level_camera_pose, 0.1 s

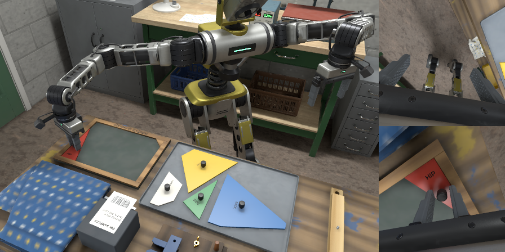R -403 738 794, 0 100 0, -75 0 66, 28. L 442 536 802, 0 100 0, -92 0 -39, 110. Base. Camera 1627, 1 63 77, 100 -1 0
R399684448500600500425500566028 L611634451500600500408500461110 B500500500

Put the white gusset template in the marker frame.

R399684449500600500425500566028
